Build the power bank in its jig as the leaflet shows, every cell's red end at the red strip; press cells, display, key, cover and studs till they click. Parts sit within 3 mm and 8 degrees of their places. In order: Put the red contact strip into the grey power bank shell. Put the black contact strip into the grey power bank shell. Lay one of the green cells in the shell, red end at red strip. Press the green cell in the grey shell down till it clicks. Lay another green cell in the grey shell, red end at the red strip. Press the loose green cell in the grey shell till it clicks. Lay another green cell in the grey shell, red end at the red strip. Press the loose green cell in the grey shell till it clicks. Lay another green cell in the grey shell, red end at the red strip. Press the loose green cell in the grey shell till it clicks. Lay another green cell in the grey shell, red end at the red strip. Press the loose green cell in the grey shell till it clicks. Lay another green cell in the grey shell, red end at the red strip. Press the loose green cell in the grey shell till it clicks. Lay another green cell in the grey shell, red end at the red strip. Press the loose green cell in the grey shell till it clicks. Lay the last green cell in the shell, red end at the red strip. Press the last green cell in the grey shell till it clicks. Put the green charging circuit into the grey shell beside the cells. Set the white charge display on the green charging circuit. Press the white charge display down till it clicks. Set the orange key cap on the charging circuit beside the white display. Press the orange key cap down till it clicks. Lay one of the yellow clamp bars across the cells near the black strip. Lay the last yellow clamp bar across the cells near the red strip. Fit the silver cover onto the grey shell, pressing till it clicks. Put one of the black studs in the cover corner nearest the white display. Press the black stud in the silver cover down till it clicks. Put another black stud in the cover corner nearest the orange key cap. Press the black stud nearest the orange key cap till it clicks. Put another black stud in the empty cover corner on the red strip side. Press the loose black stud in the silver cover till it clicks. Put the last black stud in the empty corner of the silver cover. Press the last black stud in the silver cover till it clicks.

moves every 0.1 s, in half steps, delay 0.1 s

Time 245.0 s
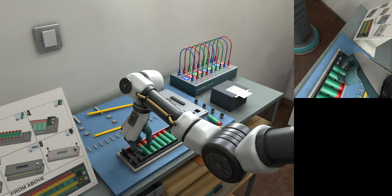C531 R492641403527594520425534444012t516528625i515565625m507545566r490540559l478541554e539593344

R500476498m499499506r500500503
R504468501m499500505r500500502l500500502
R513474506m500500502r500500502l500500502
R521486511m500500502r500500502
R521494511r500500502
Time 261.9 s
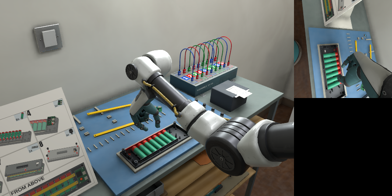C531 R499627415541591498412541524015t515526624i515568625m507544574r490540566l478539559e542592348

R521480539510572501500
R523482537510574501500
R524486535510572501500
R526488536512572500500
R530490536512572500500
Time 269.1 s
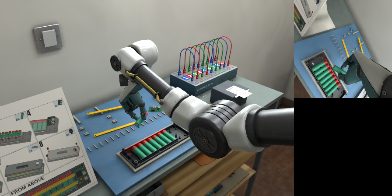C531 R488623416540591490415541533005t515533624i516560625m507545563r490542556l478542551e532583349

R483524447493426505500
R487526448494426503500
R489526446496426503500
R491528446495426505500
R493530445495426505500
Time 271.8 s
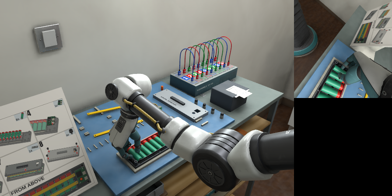C531 R484641396528594520424535444005t516533624i516560625m507545563r490543556l478542551e533593340

Rm500499502r500499501l501499501
hold
Rt500503499i500497499l500500501
Rt500499500i500499500m500501499r500501499l500501499
Rt500498500i500502500
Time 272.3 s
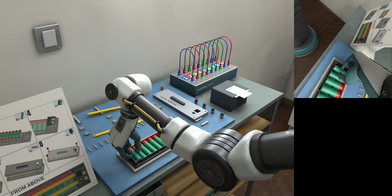C531 R484641396528594520424535444006t516532624i515561625m507545564r490542557l478541552e533593340

Rt500496500i500503500
R501498496m500499501r500499502l500499501
Ri500503500m500501503l500498504
R501490496m500499506r500498506l500499503
R500476498
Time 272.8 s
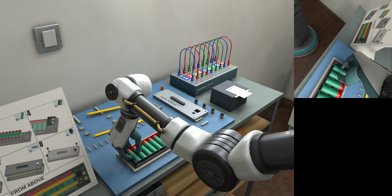C531 R484641396528594520424535445011t516528624i516564625m507545567r490541559l478540554e533593339

R504470501i499502500m499498504r500499504l501500502
R513474508t499499500i499500500m499499503
R519486511m500500502r500500502
R519496513m500500502r500500502l500500502
R513506508m500500502r500500502
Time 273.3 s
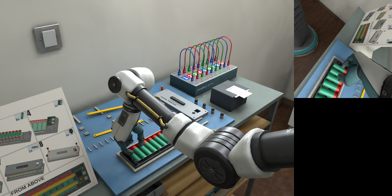C531 R487637398528594520424535444012t515528624i515566625m506543572r490540564l478540556e534593341

R508514503m500500502l500500502
R502522498r500500501
R501526496l500500501
R501526496i499504501
Ri499508503l500499501
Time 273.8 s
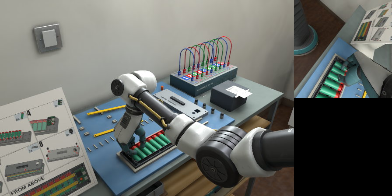C531 R487640398527594520424534445007t515528624i516557622m507543574r490540566l478540558e535593342

Ri498512504
Ri498515504l501499501
Ri498517504
R506514499i497519504
R506496497i497520504
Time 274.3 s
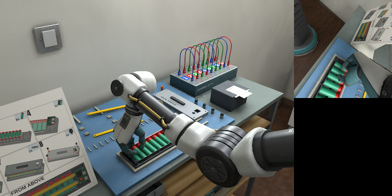C531 R487640399527594520424534445008t515528624i516558623m507543574r490540566l479539560e535593342

R504474497i497521504
R501454496i497520503
R495442493i498515502
R497454494i500497500
Ri501488499
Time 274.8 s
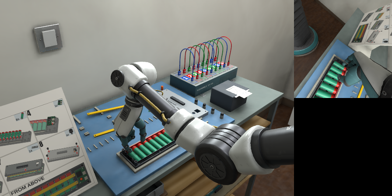C531 R487631399528594520424535444019t515527624i513579627m507543574r490540566l479539560e534592343

Ri501488498
Ri501493498
Ri501497499
R500496498
hold
B505495503
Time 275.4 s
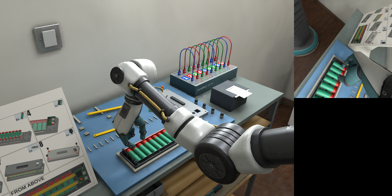C531 R487631399528594520424535444012t515527624i515566625m507543574r490540566l479539560e534592343

B513485509
B523475515
B531467519
B537460523
B541455526
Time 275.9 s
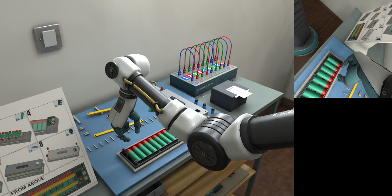C531 R481630411527594522427535441012t515527624i515566625m507543574r490540566l479539560e529591361

B542455527
B542456527
B538460524
B531466520
B524474516
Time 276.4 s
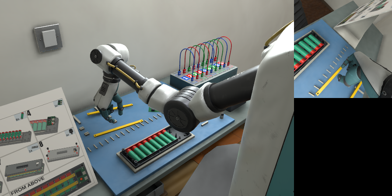C531 R465631437525594524433535434012t515527624i515566625m507543574r490540566l479539560e518592389

B515484510
hold
hold
B500500500
R501496498
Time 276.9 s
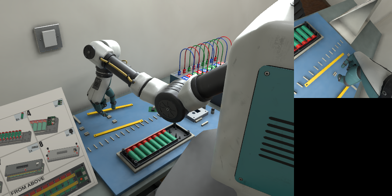C531 R460630441525594525435535433012t515527624i515566625m507543574r490540566l479539560e516592394

R500500508
hold
hold
hold
hold
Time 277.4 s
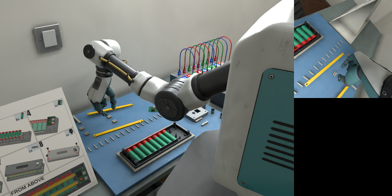C531 R460631443525594524435535433012t515527624i515566625m507543574r490540566l479539560e516592395

hold
R501496498
hold
R502496501
hold
